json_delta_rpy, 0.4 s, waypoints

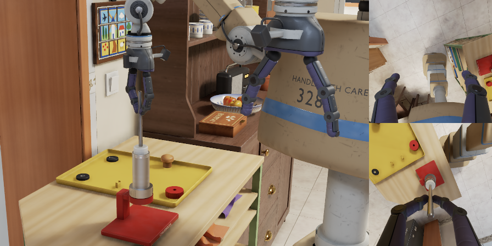R 252 -433 319, -1 0 -100, 16 99 0, 4, tips 0 -11 145, 0 10 146. L 404 68 433, 0 0 -100, 0 -100 0, 126, tips 0 75 146, 0 -74 147. Base. Camera 1030 451 633, -70 -66 -28, -69 72 2

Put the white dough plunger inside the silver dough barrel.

{"right": {"position": {"x": -2.1, "y": 0.2, "z": -40.8}, "rotation": {"roll": 0.0, "pitch": -0.1, "yaw": 0.0}, "grip": 0.00, "thumb": {"thumb_x": 0.0, "thumb_y": 19.1, "thumb_z": -9.8}, "index": {"index_x": 0.0, "index_y": -28.9, "index_z": -17.0}}, "left": {"position": {"x": -0.5, "y": 0.5, "z": 0.2}, "rotation": {"roll": -0.1, "pitch": 0.0, "yaw": 0.0}}, "base": {"forward": -0.1, "left": 0.0, "turn_left": 0.0}}
